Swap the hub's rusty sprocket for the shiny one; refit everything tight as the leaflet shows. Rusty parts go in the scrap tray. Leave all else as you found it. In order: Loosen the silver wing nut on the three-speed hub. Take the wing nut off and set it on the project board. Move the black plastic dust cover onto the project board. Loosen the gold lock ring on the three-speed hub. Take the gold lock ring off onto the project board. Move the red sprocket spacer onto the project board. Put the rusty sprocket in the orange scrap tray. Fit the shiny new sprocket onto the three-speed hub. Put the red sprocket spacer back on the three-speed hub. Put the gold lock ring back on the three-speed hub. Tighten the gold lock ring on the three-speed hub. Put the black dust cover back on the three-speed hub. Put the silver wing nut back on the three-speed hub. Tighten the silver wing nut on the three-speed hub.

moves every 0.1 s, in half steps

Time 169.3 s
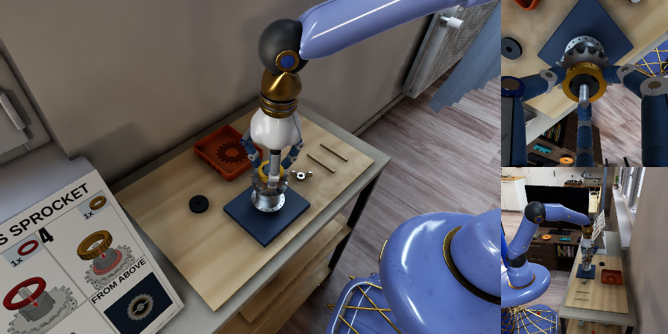C549 R513621357501600500583499444046t500468646i527515647m473516646e589530356

R500500500500584500500t500513495i483491492m515491493
R500500500500598500500i484491494
R500498500500600500500
R500498500500600500500i485491494
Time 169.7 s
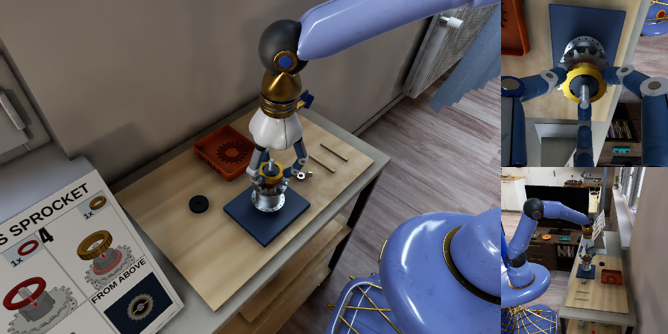C549 R513622357500600500523500403045t500469646i526515646m474515646e588527350

R500498500500600500500
R500498500499602499500
R500500500499602499500
R500498500500600500500
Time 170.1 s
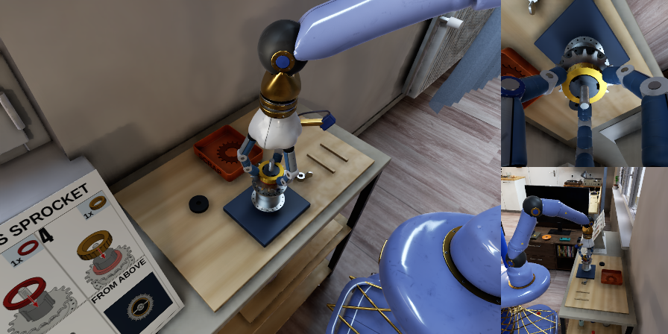C549 R513622357501600500449500414045t500470646i526515646m474515646e587526346

R500498500500600500500
R500500500500602500500
R500498500499602499500
R501498499499600499500
